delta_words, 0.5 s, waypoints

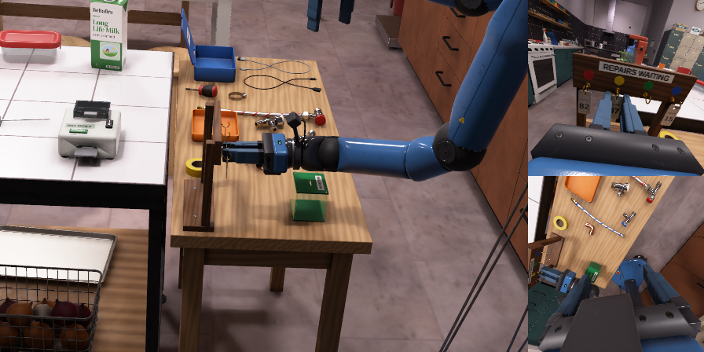R 203 636 1907, 0 100 0, 73 0 68, 94. L -2 853 1647, -100 4 -6, -6 0 100, 20. Camera 1006, 4 48 88, 100 -9 0

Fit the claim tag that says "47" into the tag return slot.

R right 0 L right 4 up 3 tipaway 1 tipright 16 close 6
